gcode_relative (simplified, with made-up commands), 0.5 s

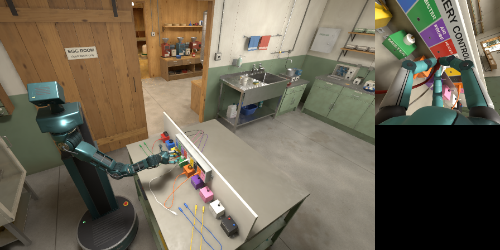R 278 613 1041, 0 94 -33, 87 16 47, 8, tips 0 -11 151, 12 7 151, -10 6 152. Base. Camera 1101 193 1943, -71 43 -56, 50 87 3

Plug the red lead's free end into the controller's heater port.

G91 G1 X1.1 Y11.1 Z-16.3 A0.3 B0.1 C0.0 S13.7
